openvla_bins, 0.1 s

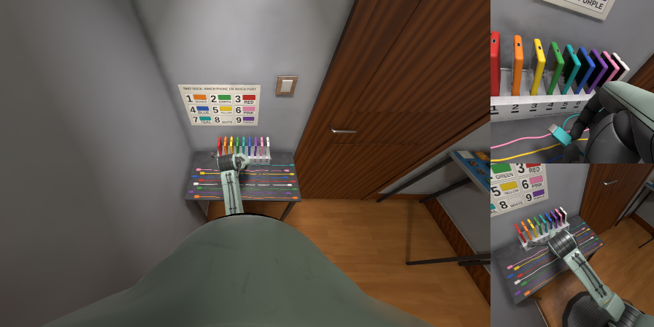R -51 31 908, -20 51 84, 63 -59 50, 1, tips 22 41 129, 24 68 130, 8 54 76, -14 52 68. Base. Camera 1644, 0 -58 -82

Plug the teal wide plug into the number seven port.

138 129 128 128 137 139 0 128 128 128 128 128 128 128 128 128 128 128 128 128 128 128
